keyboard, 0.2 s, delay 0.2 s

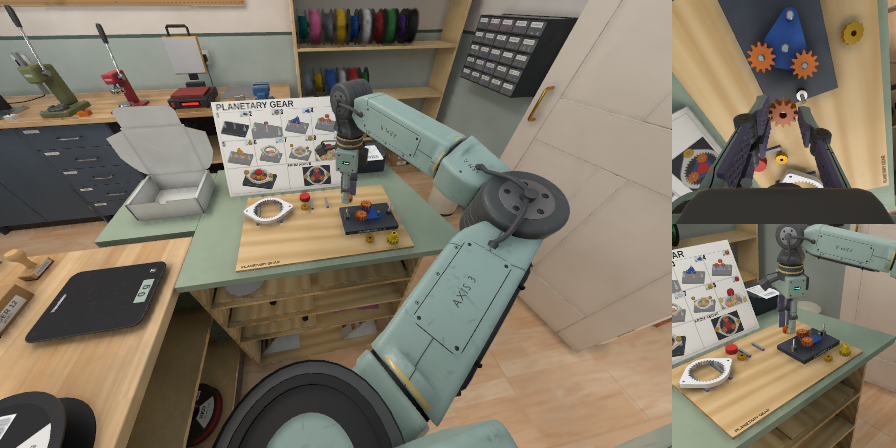R 32 392 521, 0 100 1, -22 1 -98, 31. Camera 491, 0 70 71, 100 0 0

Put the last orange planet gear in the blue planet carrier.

> d33 r4 s10 e8 x3
